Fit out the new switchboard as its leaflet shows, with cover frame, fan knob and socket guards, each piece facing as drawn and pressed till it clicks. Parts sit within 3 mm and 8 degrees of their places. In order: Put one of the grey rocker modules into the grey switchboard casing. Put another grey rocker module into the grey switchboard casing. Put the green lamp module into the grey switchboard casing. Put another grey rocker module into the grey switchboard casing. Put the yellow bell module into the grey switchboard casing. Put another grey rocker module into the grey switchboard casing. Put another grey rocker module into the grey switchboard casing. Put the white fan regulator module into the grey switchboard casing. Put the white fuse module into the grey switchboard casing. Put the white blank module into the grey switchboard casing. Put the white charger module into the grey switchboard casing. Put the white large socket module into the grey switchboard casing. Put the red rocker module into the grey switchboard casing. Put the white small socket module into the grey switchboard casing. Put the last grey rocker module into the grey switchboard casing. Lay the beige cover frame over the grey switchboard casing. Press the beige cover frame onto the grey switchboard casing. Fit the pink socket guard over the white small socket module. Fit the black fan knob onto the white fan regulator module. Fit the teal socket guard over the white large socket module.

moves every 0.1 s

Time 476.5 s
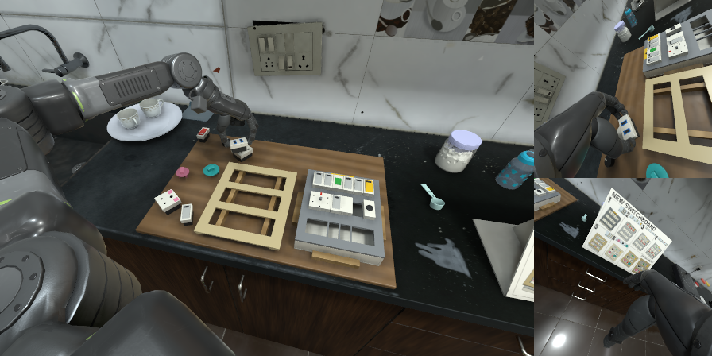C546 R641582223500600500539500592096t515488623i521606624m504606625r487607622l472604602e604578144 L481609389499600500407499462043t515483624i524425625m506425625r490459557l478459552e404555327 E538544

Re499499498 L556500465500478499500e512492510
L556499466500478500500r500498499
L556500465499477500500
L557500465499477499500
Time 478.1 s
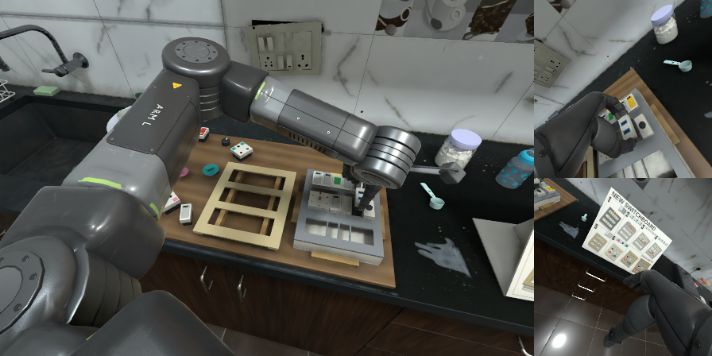C546 R640582223500600500539500592096t515488623i521606624m504606625r487607622l472604602e604578144 L550613347499600500478500402043t515483624i524425625m506425625r490457556l478458551e472547348 E538544

hold
hold
hold
hold
L498500501
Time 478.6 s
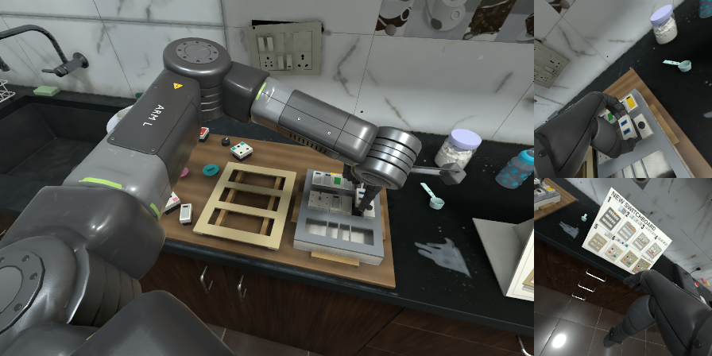C546 R640582223500600500539500592096t515488623i521606624m504606625r487607622l472604602e604578144 L551613347499600500478500402043t515483624i524425625m506425625r490457556l478458551e472547348 E538544

L497500501
hold
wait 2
L499500500t503469491i499515497m499516495
L499501500500499500500t503467490i499516496m499517494
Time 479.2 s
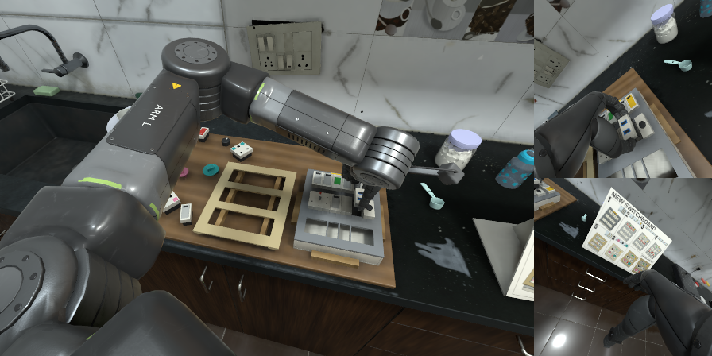C546 R640582223500600500539500592096t515488623i521606624m504606625r487607622l472604602e604578144 L550613347499600500478500402043t515483624i524425625m506425625r490457556l478458551e472548348 E538544

L498503499
L499505500i498517496
L499505500
L499505501
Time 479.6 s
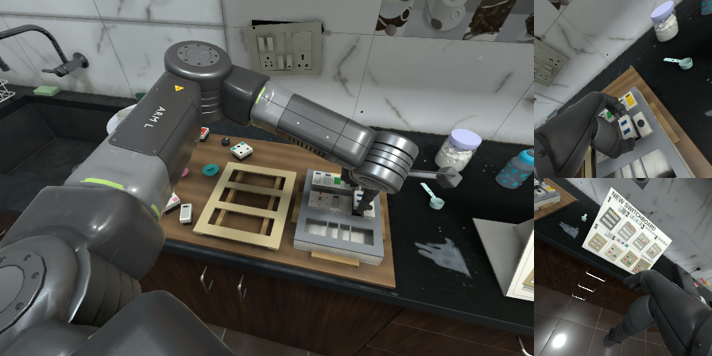C546 R640582223500600500539500592096t515488623i521606624m504606625r487607622l472604602e604578144 L550615346499600500479500402042t516482624i524425625m506425625r490457556l478458551e472549348 E538544

L499505500
L499506500
L499505500
L499505501
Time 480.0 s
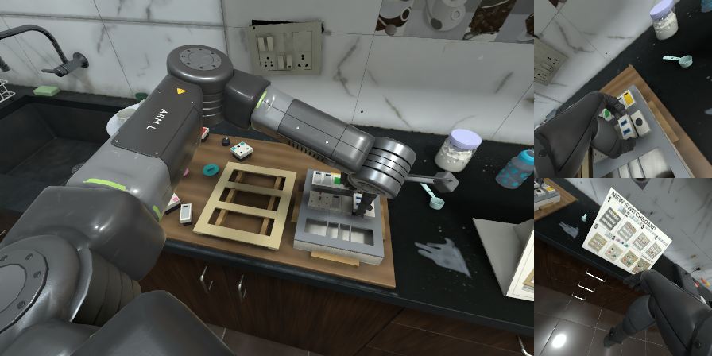C546 R640582223500600500539500592096t515488623i521606624m504606625r487607622l472604602e604578144 L550618346499600500479500402042t516482624i524425625m506425625r490457556l478458551e472550348 E538544

L499505501
L499506501
L499506500
L499507500
